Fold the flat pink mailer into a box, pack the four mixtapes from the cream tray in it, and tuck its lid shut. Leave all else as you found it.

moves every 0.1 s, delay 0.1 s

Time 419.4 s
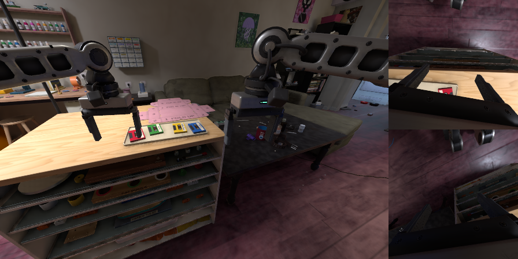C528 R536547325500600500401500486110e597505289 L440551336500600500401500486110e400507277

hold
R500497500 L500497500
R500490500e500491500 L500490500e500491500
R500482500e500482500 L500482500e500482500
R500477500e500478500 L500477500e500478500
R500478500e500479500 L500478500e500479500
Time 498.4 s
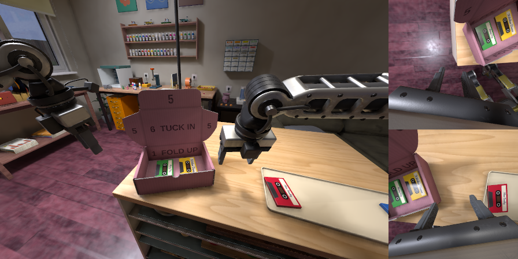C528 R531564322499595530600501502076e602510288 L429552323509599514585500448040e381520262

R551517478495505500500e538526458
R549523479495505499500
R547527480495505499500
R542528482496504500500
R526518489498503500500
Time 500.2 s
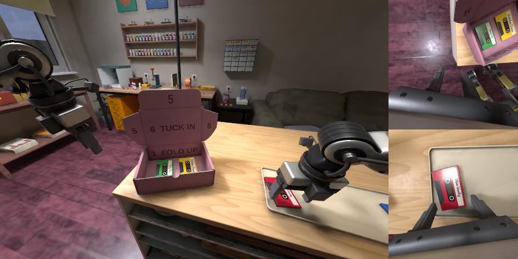C528 R565584307502598519599500490078e624531257 L429552323509599514585500448040e381520262

R500509500
R500505500
hold
hold
R500500500500500500497
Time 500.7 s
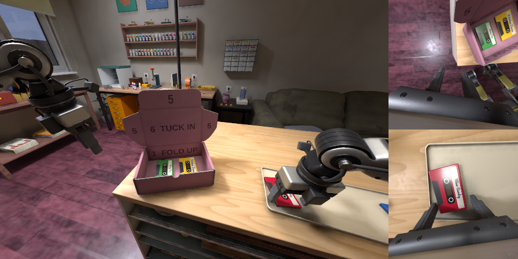C528 R565587307502598519599500490078e625532257 L429552323509599514585500448040e381520262

hold
R500500500500500500497
hold
R500500500500500500497
hold
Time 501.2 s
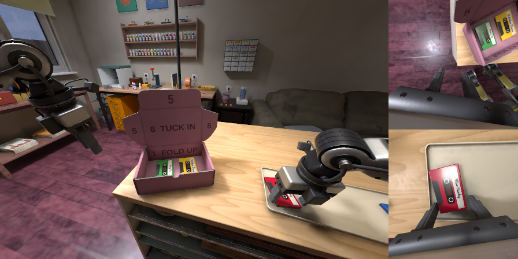C528 R565587307502598519599500490069e625532257 L429552323509599514585500448040e381520262

R500500500500500500497
hold
R500500500500500500497
hold
R500500500500500500497
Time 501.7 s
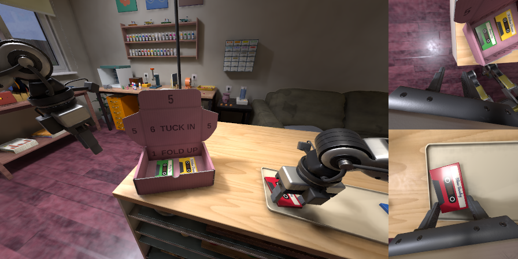C528 R565587307502598519599500490063e625532257 L429552323509599514585500448040e381520262

hold
R499488500500500500497
R497466500
R492456502500499500497
R485463504
R474474507500498500500e487475528
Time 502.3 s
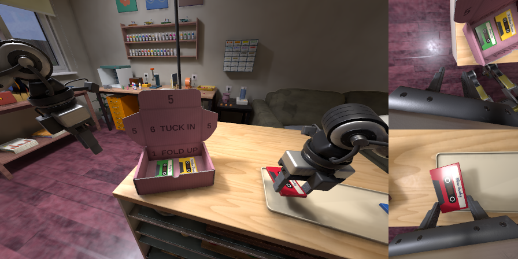C528 R563573308502598519600500490063e624529259 L429552323509599514585500448040e381520262

R461482510500497500500
R451487512500496500500
R444492513500496500500
R442495514500496500500
R441498514500495500500e451477541
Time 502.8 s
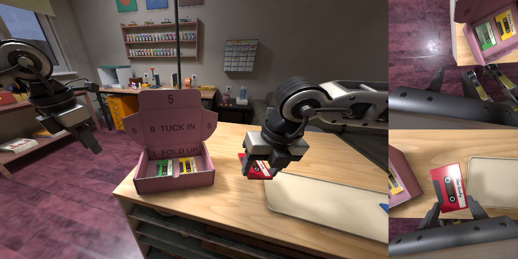C528 R539565314501598519600500497063e610514281 L429552323509599514585500448040e381520262

R441500514500495501500
R441500515500495501500
R441501515500495501500
R441501515501495501500
R441501515501495501500
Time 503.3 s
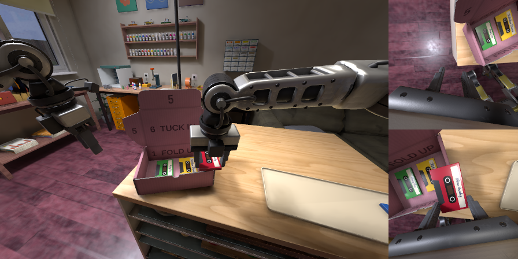C528 R507565322499598518600500506063e581506300 L429552323509599514585500448040e381520262

R441501515501496500500
R441501515501496500500
R441501515500495501500e444503503
R455500512500496501500e456503500
R479500507
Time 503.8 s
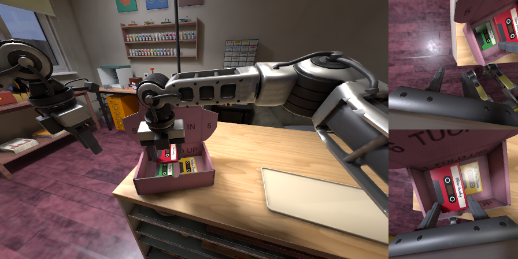C528 R475566329498598518599500514063e550507307 L429552323509599514585500448040e381520262

hold
hold
hold
hold
R500517500
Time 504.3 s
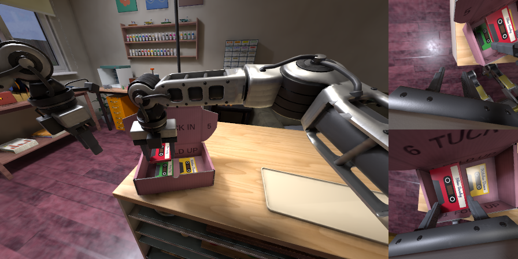C528 R472566330497598518599500515063e544508307 L429552323509599514585500448040e381520262

R500534499
R500540498
R500534498
R500525499
R500516500
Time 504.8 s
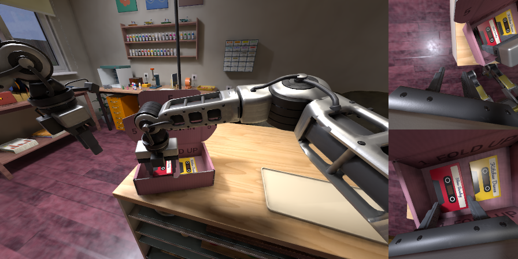C528 R472582330497598518599500515063e544515309 L429552323509599514585500448040e381520262

R501508500
R501502500500500500512
hold
hold
R500500500
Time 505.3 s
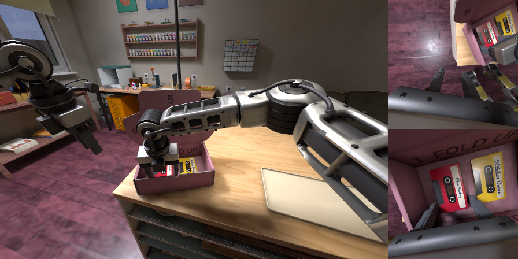C528 R472585330497598518599500515075e544517309 L429552323509599514585500448040e381520262

R500495500
R500474498
R501454496
R504454495
R509467496500501500500
R520481495501502500500
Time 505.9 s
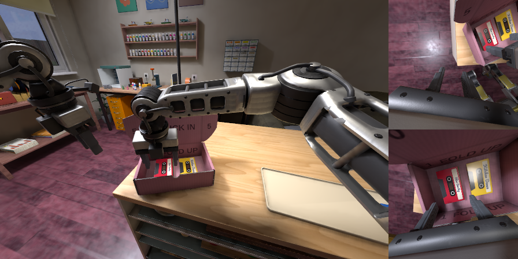C528 R473570329497598519599500515075e546510308 L429552323509599515585500448040e381520262

R531490492502502500500
R545496490502503500500
R554499489502504500500
R559500488502505500500e555496487
R559500487501505499500e555497482
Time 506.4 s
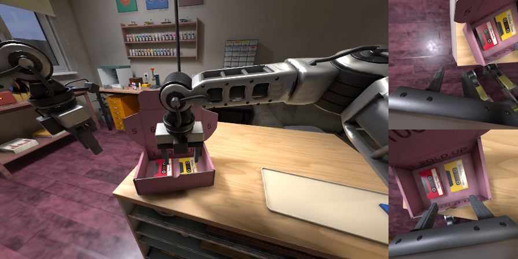C528 R492564324497597522600500510075e565505305 L429552323509599514585500448040e381520262

R559499487501504499500e555501478
R559499487502504500500
R559499487502504500500
R560500488502505499500
R560502488502505499500
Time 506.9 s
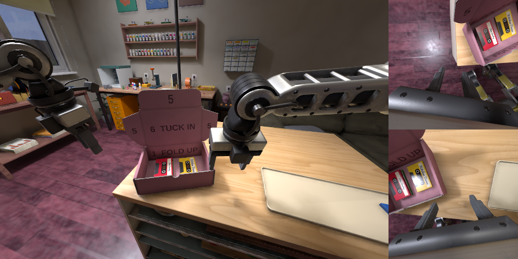C528 R524563317499596526600501502075e596507292 L429552323509599514585500448040e381520262

R559503487502504499497
R559505487502504499500
R559507488502504499497
R559509488502505499500
R559510488502505499497
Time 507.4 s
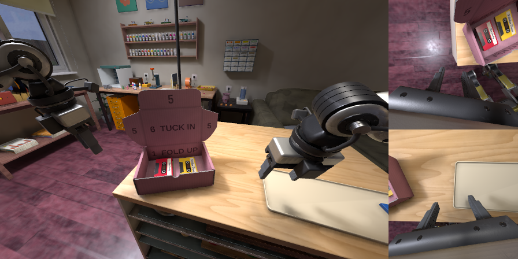C528 R556565310502595531600500494069e621523265 L429552323509599514585500448040e381520262

R560510488502504499500
R560510488502504499497e502545438
R559510488502504499500e494543444
R559511488502504499497e488537450
R560511487502505499500e485530454
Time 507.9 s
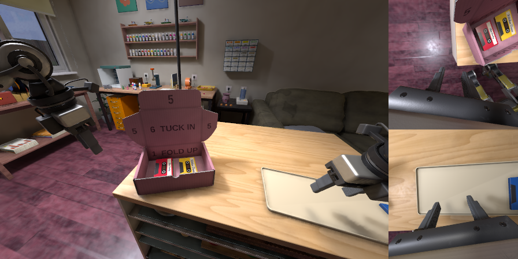C528 R587571303504594535599501486063e626547231 L429552323509599514585500448040e381520262

R560510487502505499497e484522462
R560510488502504499500e485516468
R559510488502504499497e487512475
R559510488502505499500e489510481
R555509488502505499497e492507487
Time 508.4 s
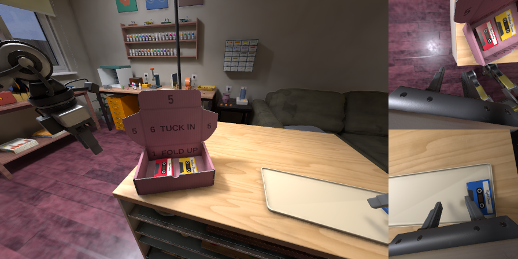C528 R619576296508592538598501478054e618559211 L429552323509599514585500448040e381520262

R535505493
R512502498501501499497
L500500500
R500500500500500499497
hold
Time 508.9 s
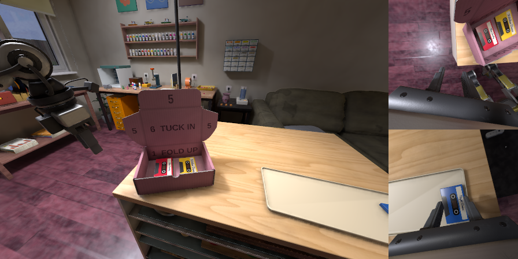C528 R635579292510591540596501474048e615561207 L429552323509599514585500448040e381520262

R500500500500500500497
hold
R500500500500500500497
hold
R500500500500500500497
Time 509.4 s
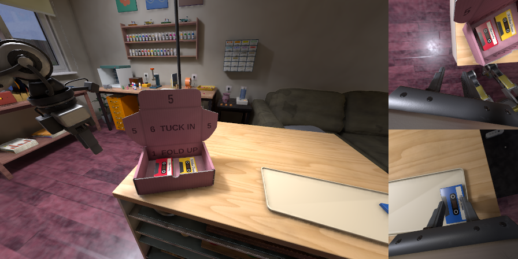C528 R635579292511591540597500474039e615561207 L429552323509599514585500448040e381520262

hold
R500500500500500500497
hold
R500500500500500500497
hold
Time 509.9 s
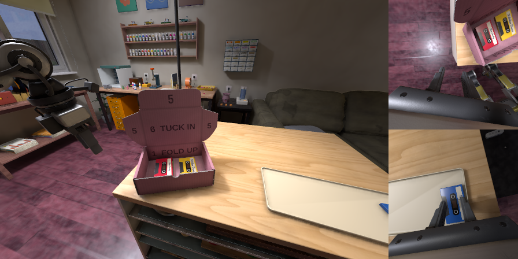C528 R635579292511591540597500474033e615561207 L429552323509599514585500448040e381520262

R500500500500500500497
hold
R500500500500500500497
hold
R500500500500500500497
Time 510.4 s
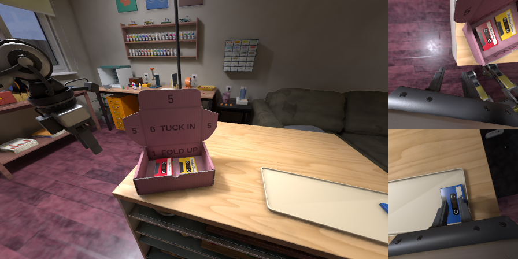C528 R635579292511591540597500474024e615561207 L429552323509599514585500448040e381520262

hold
R500501500500500500497
R499510501
R499518501
R500516500
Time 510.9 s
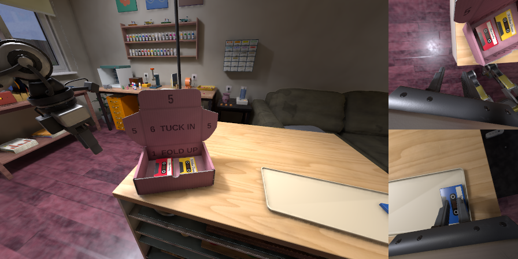C528 R635580292511591540597500474018e615561207 L429552323509599514585500448040e381520262

R500509500
R499503501
R497502503499501500497e500504503
R491502509
R487502513
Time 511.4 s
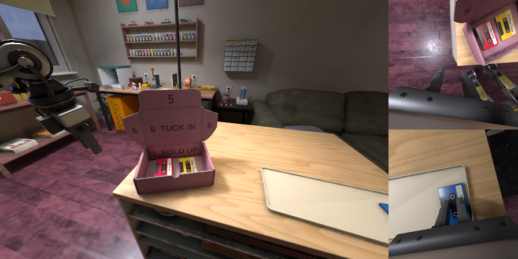C528 R634584293511591540596500473015e614562206 L429552323509599515585500448040e381520262

R490502509
R496501504
R500492500
R501482499500499501540
R500482497500499500540
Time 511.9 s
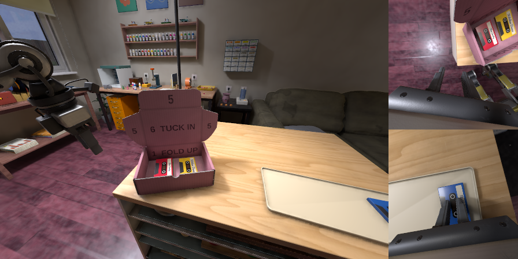C528 R630583296511591539596500473015e616561209 L429552323509599514585500448040e381520262

R499488495500500500540e500501501
R499494496500500500529
hold
hold
hold
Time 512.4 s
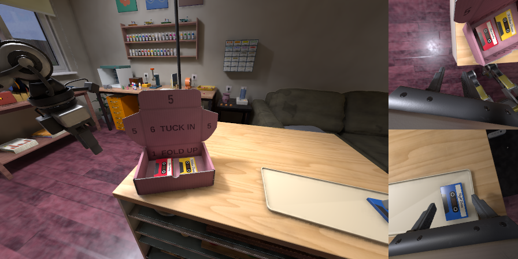C528 R630578295511591539596500474085e616561210 L429552323509599514585500448040e381520262

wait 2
R499510501500501500497
R498519501
R499521500500501500500
R500517500e495507495
R500510500
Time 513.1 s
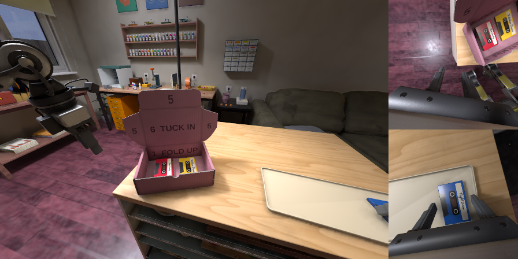C528 R630585295511591539596500472082e615561208 L429552323509599514585500448040e381520262

R500503500500500500497
hold
R500500500500500500497
hold
R500500500500500500497
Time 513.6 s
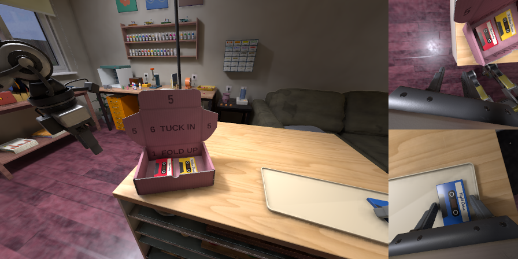C528 R630586295512591539596500472076e614563207 L429552323509599514585500448040e381520262

hold
R500500500500500500497
hold
R500500500500500500497
hold
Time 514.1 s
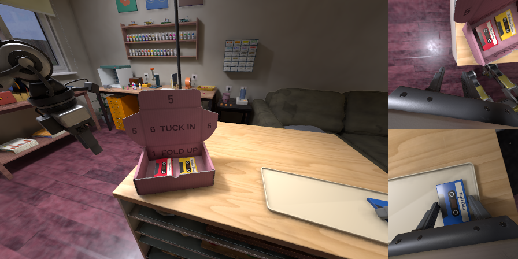C528 R630586295512591539596500472067e614563207 L429552323509599514585500448040e381520262

R500500500500500500497
hold
R500500500500500500497
hold
R500496500500500500497
R500478500500500500497
R498460501500500500497e510491513
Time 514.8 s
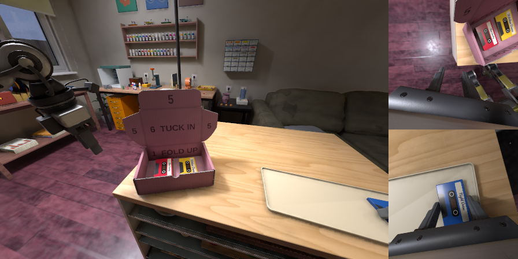C528 R630586295511591539596500472063e615562207 L429552323509599514585500448040e381520262

R492461503500499500500
R484472506e510486511
R471483510500498500500e510482509
R459490514500496500500
R450494517500495500500
